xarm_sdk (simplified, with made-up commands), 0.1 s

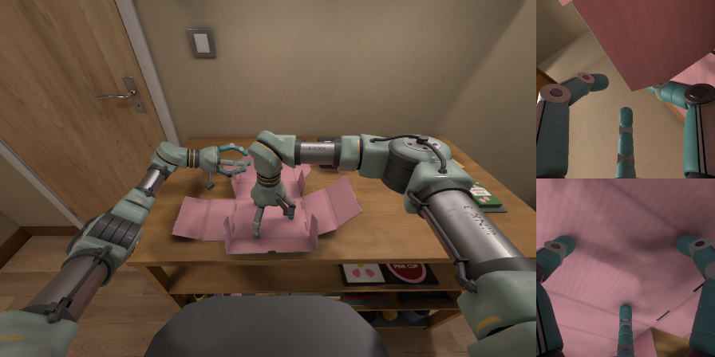R 498 -5 17, 0 1 -100, -3 100 1, 119, tips 0 -68 147, 59 34 147, -58 34 147. L 680 75 84, 22 -94 -26, -6 25 -97, 45, tips 0 31 146, 26 -15 147, -26 -15 147. Base. Head -1 42. Camera 107 -1 524, 74 -1 -67, -1 -100 0
right.set_servo_cartesian([497.9, -5.3, 16.7, 179.7, 0.0, -178.3])
right.set_gripper_position(714)
right.move_thumb(0.0, -67.7, 146.9)
right.move_index(58.9, 33.7, 146.7)
right.move_middle(-58.4, 33.9, 146.6)
left.set_servo_cartesian([679.8, 74.8, 83.9, -104.9, 0.1, -166.8])
left.set_gripper_position(268)
left.move_thumb(0.0, 30.7, 146.4)
left.move_index(26.4, -15.0, 146.5)
left.move_middle(-26.4, -14.8, 146.7)
base.move(0.0, 0.0, 0.0)
head.move(-0.6, 42.0)

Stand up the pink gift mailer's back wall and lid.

right.set_servo_cartesian([497.3, -6.1, 4.1, 180.2, -0.1, -178.3])
right.set_gripper_position(735)
right.move_thumb(0.0, -67.7, 145.9)
right.move_index(58.1, 36.3, 147.6)
right.move_middle(-61.2, 35.7, 146.4)
left.set_servo_cartesian([661.8, 73.6, 85.3, -104.9, 0.3, -167.2])
left.set_gripper_position(270)
left.move_thumb(0.0, 30.9, 146.2)
left.move_index(26.7, -15.2, 146.6)
left.move_middle(-26.6, -15.0, 146.8)
base.move(-0.1, -0.1, 0.0)
head.move(-0.8, 41.9)
